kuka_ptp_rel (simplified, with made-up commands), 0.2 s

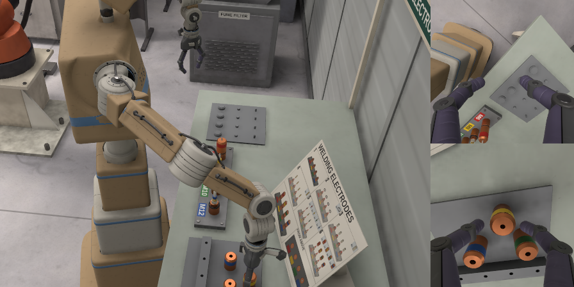R joints 82 59 -125 59 -51 16 -146, 353 -580 63, 0 0 -100, -45 -89 1, 51, tips 0 -34 146, 0 33 146. L joints 112 46 -119 128 -71 4 15, 309 297 221, 0 0 -100, 89 45 0, 49, tips 0 33 146, 0 -33 147. Torso joints 655. Base. Camera 69 -1307 1245, 16 73 -66, 98 -18 4

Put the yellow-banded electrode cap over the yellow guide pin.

R: PTP_REL {A1 -1.43, A2 -0.63, A3 0.06, A4 -1.07, A5 1.18, A6 0.37, A7 0.16}
R: GRIP(39.9)
R: SET_thumb({thumb_x 0.0, thumb_y 7.3, thumb_z 0.0})
R: SET_index({index_x 0.0, index_y -8.4, index_z 0.0})
L: GRIP(49.6)
